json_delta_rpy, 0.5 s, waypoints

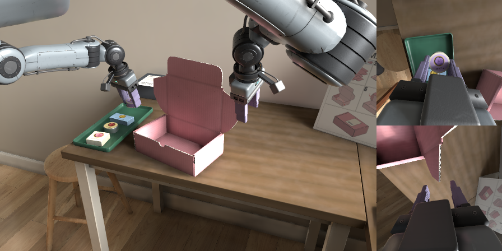R 551 -190 893, 34 9 -93, 94 -4 34, 54. L 580 286 789, 31 -1 -95, -5 -100 0, 47. Base. Camera -210 -527 1289, 72 51 -48, 57 -82 -1

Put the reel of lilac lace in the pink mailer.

{"right": {"position": {"x": -0.5, "y": -0.2, "z": -0.2}}, "left": {"position": {"x": -80.7, "y": -129.1, "z": 42.3}, "rotation": {"roll": 0.0, "pitch": 0.2, "yaw": 0.1}, "grip": 0.40}}
